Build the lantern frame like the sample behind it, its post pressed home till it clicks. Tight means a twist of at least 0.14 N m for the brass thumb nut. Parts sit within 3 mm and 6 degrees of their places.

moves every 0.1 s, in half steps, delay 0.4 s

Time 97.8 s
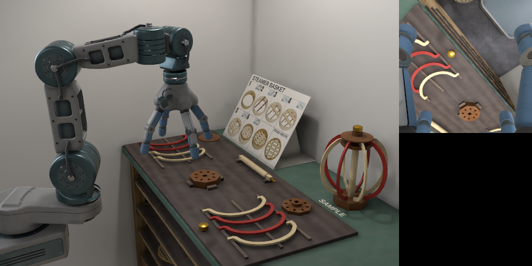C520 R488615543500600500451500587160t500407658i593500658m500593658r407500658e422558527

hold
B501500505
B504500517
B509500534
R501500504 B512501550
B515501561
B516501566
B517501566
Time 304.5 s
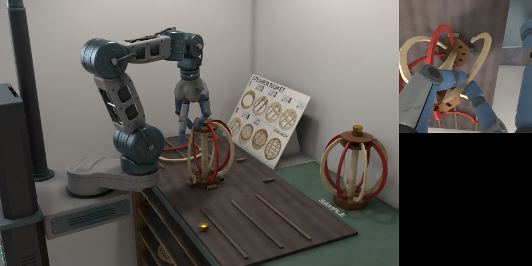C520 R498627612505599513407500537002t500489657i600500654m500510657r399500654e442562557

R504502499511500496500i504500497r496500497
R502502499507500497500i503500498r496500498
Ri503500498r497500498
R500500500
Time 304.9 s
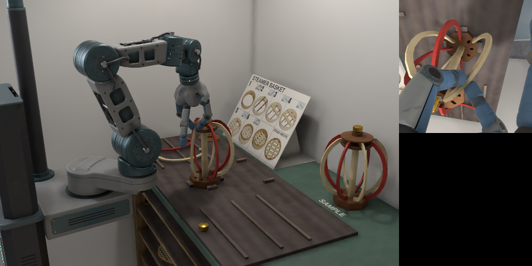C520 R500628612510596525407500537002t500489657i610500649m500510657r390500649e437563554

Rr498500498
Ri501500499r496500497
hold
hold
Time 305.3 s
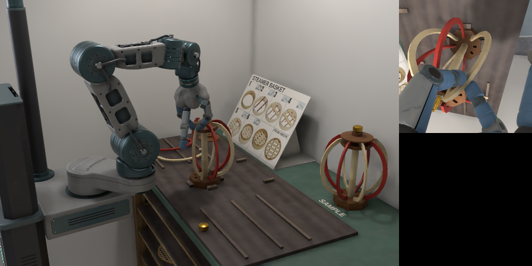C520 R500628612511595529407500537003t500489657i614500646m500511658r385500646e435563553

hold
R500500500502500500500
R500502498506500501500
R500502498508500502500
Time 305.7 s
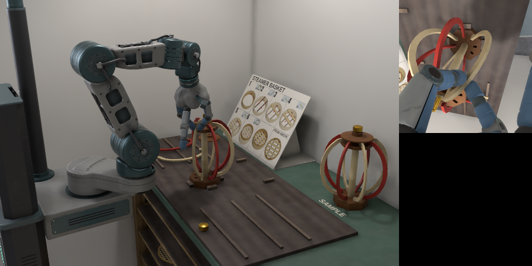C520 R500628612511595529407500537003t500489657i615500645m500511658r382500643e435563553

R499502498506498501500
R498504500506498501500
R500504500506500501500
R500502498
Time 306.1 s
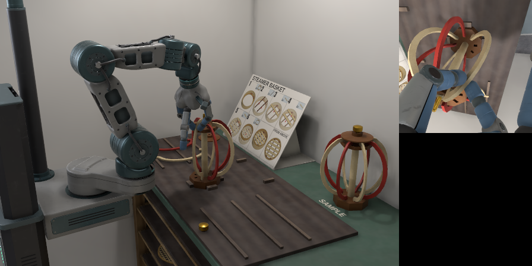C520 R500628612511594532407498537003t500489657i615500645m500511658r382500643e435563553

hold
hold
hold
hold
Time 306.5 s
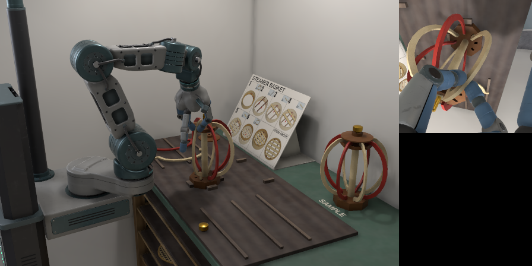C520 R500629612510593535407496536003t500489657i615500645m500511658r382500643e435562553

hold
hold
R500500502
R501500504
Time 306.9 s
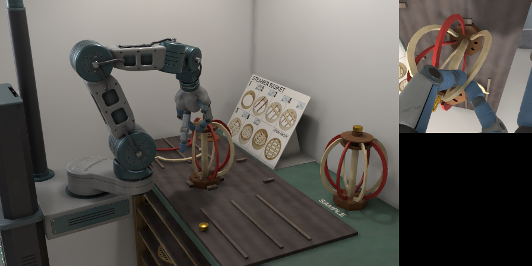C520 R500629612510593535407496536003t500489657i615500645m500511658r382500643e435562552

hold
hold
R500500502
hold
